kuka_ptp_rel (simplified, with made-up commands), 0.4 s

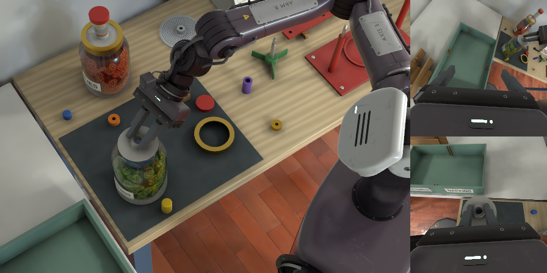R joints 99 42 -98 103 -41 16 -98, 529 14 203, 15 69 -71, 98 -22 0, 27. L joints 92 142 -48 134 -76 47 -78, 262 418 353, 63 -27 -73, -13 -96 25, 110. Torso joints 749. Base. Camera 42 554 1433, 26 -44 -86, -82 -57 4

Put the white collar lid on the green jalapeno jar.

R: PTP_REL {A1 -0.90, A2 -0.16, A3 -0.46, A4 -0.30, A5 0.71, A6 -0.53, A7 -0.68}
R: GRIP(23.6)
